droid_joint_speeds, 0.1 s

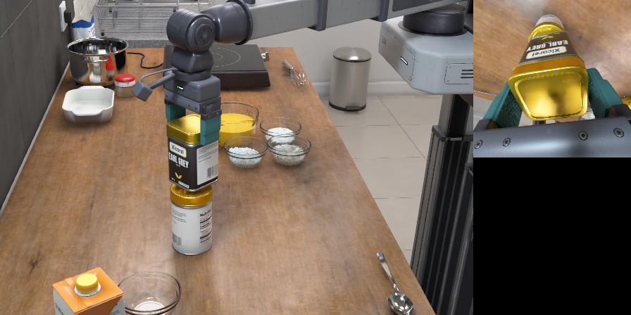R joints -35 160 160 0 -90 -5, 640 412 247, 0 -1 -100, 64 -77 0, 81. Torso joints 860. Camera 665 1523 738, -9 -89 -44, -100 9 2

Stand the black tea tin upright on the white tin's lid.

[0.00, 0.000, 0.000, 0.00, 0.00, 0.00, 0.25, 0.000]
